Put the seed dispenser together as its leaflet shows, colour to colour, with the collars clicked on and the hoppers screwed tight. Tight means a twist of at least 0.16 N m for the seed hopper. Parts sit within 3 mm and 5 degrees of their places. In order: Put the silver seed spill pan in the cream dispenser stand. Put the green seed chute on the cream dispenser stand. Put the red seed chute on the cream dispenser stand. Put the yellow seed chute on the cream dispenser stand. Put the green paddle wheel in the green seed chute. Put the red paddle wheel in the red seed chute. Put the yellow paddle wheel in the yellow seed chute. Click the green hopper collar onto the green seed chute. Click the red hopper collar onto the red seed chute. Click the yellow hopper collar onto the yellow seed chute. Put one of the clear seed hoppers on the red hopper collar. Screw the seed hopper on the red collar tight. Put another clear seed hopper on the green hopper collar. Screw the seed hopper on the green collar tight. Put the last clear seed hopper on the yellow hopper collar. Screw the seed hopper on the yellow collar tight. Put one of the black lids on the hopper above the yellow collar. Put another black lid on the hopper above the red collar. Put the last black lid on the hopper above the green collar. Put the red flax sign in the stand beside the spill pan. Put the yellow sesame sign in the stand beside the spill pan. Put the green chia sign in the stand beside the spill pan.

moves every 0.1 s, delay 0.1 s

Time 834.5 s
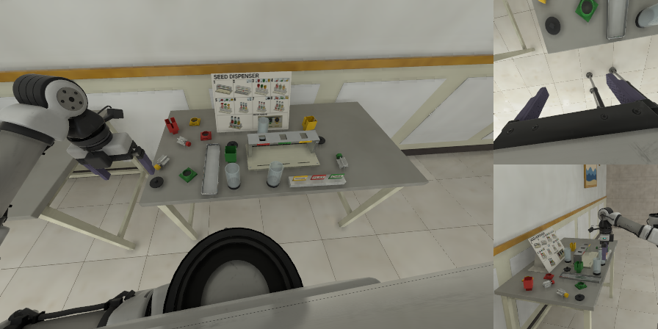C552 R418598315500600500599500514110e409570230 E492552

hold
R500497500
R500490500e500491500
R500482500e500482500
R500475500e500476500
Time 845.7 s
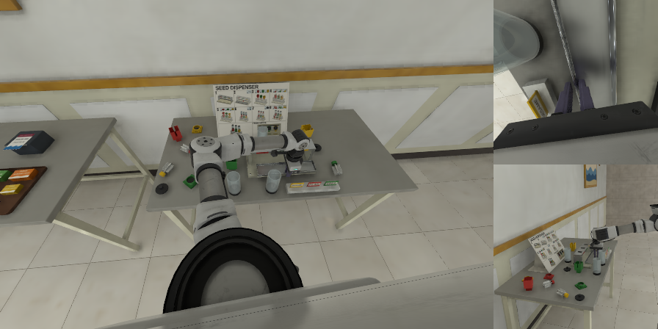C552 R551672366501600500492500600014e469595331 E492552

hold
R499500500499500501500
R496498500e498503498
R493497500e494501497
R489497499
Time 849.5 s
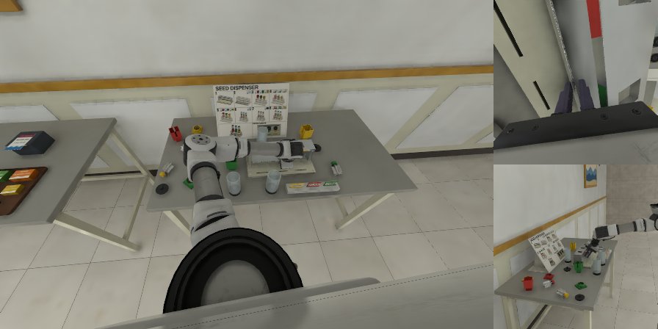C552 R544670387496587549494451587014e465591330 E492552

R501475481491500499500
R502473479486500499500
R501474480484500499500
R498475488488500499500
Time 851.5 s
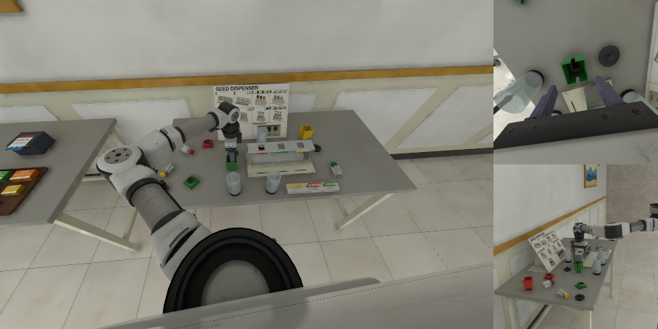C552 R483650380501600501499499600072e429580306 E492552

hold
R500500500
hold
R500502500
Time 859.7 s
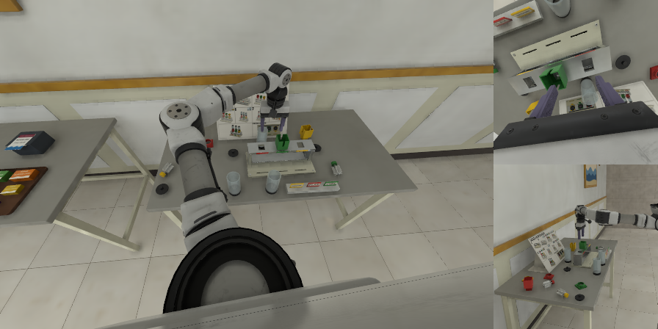C552 R525623391501600501400501502072e461566329 E492552

R446515490500514500500
R446516490500514500500e462510476
R446517489500514501500e465513476
R446517489500513501500e466511473
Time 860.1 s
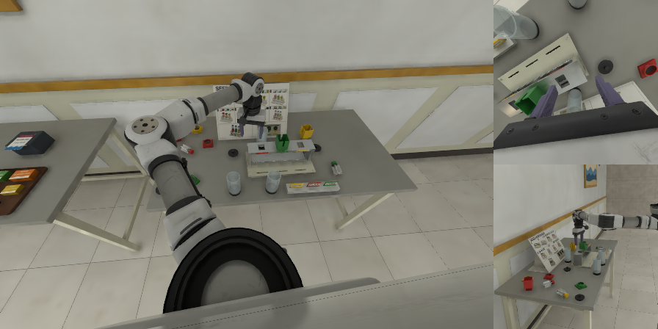C552 R502629387501600500402501521072e444569320 E492552

R447517490500513500500
R446517490499513500500
R447517489499514500500
R447517489500514500500
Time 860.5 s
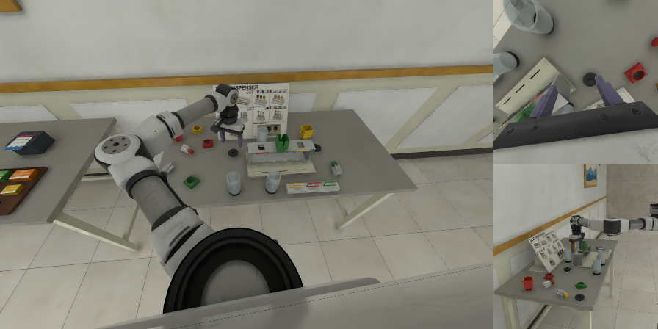C552 R480637383501600500408501540072e431573309 E492552

R447517489500513500500
R446517489500512500500
R446518489500512500500
R453516491500509500500
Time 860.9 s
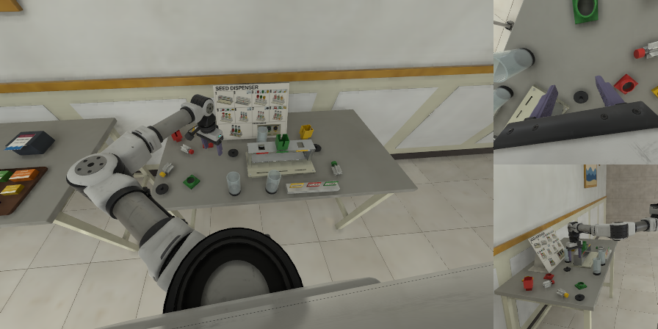C552 R458644379501600500417501556072e422577297 E492552

R465512493
R479507496
R490503498
hold
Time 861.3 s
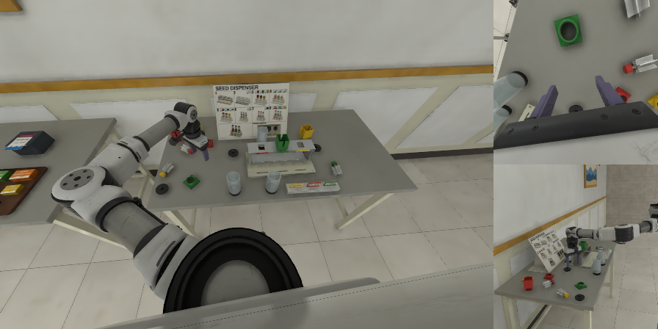C552 R445648376501600500421501561072e418579290 E492552

hold
hold
B503500500
B512501498
B526502496
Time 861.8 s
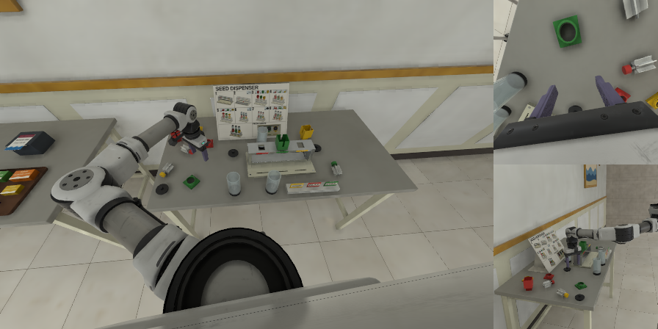C552 R445648376501600500420501561072e418579290 E492552

B540503494
B551503492
R500501501 B559504491
B564504490
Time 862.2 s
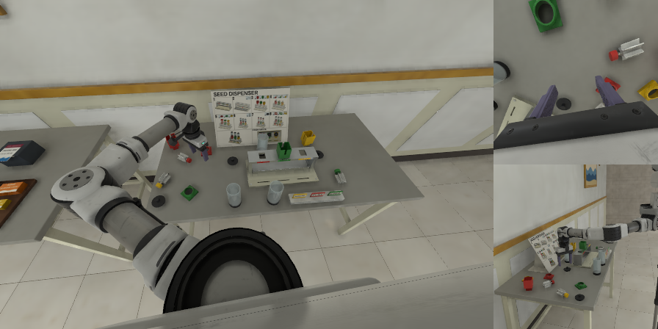C552 R445648376501600500420501561072e418579287 E492552

B566505490
B565504490
B560504491
B552503492
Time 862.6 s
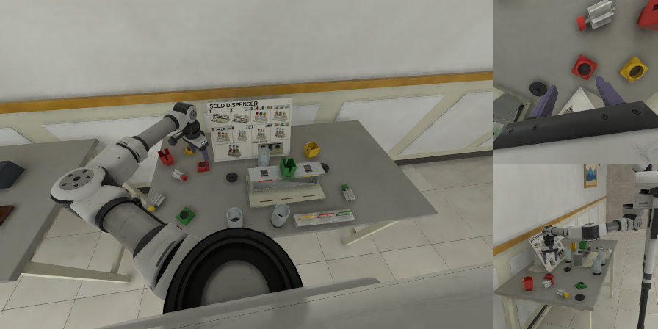C552 R445648376501600500420501561072e418579286 E492552

B541503494
B529502496
B515501498
hold
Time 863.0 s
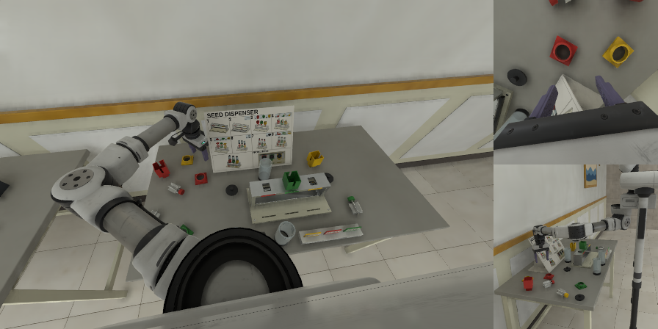C552 R445648376501600499420501561072e418579289 E492552

hold
hold
hold
hold
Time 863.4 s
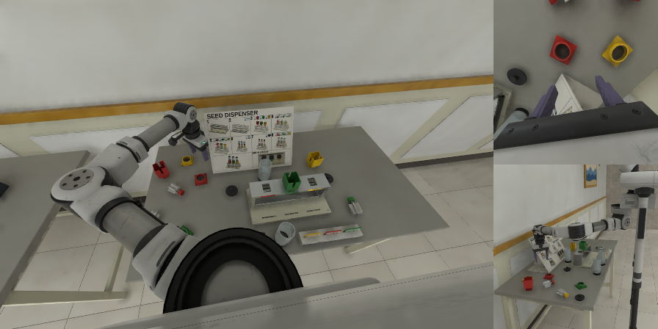C552 R445648376501600500420501561072e418579290 E492552

hold
R498500499
R488500498500502500500
R476500496500505500500
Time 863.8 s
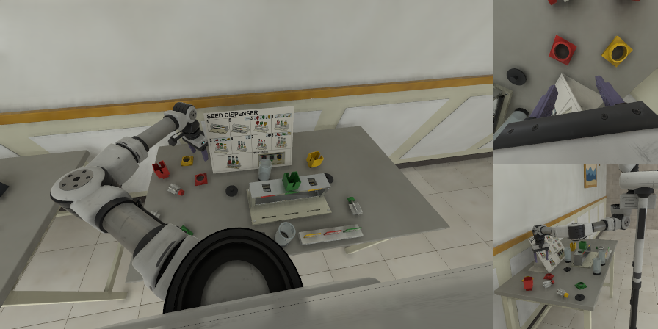C552 R445648376501600500421501561072e417579290 E492552

R462498493500507500500
R453496491500509500500
R448495490500510500500
R448495491500511500500
